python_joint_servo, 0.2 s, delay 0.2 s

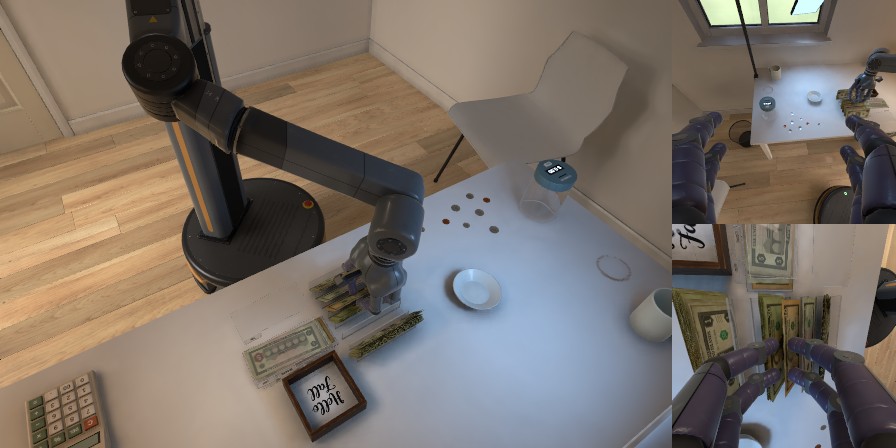R joints 31 55 -43 67 74 -82 -136, 563 -557 77, -15 15 -98, -70 69 21, 10, tips 22 -15 176, 22 14 176, -22 14 176, -22 -14 176. L joints 33 32 -22 126 58 -85 89, 660 71 520, 48 -58 -66, -78 -63 -1, 151, tips 22 88 176, 22 -88 176, -22 -88 176, -22 88 176. Torso joints 797. Camera 618 -1036 836, -16 64 -75, 97 25 1
right.servo_j([0.541, 0.968, -0.753, 1.162, 1.287, -1.425, -2.368])
right.gripper.move(0.010)
right.move_thumb(0.022, -0.015, 0.176)
right.move_index(0.022, 0.014, 0.176)
right.move_middle(-0.022, 0.014, 0.176)
right.move_ring(-0.022, -0.014, 0.176)
left.servo_j([0.568, 0.566, -0.376, 2.196, 1.009, -1.481, 1.561])
left.gripper.move(0.151)
left.move_thumb(0.022, 0.088, 0.176)
left.move_index(0.022, -0.088, 0.176)
left.move_middle(-0.022, -0.088, 0.176)
left.move_ring(-0.022, 0.088, 0.176)
torso.move(0.797)

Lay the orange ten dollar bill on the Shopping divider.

right.servo_j([0.524, 0.948, -0.763, 1.148, 1.276, -1.395, -2.381])
right.move_thumb(0.022, -0.014, 0.176)
right.move_index(0.022, 0.015, 0.176)
right.move_middle(-0.022, 0.015, 0.177)
